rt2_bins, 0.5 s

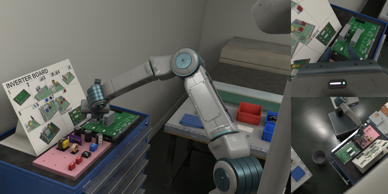R 752 -43 91, 60 -43 -68, -58 -82 0, 54. Camera -254 813 723, 60 -71 -38, -73 -67 9

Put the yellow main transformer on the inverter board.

0 120 178 128 128 127 199 131
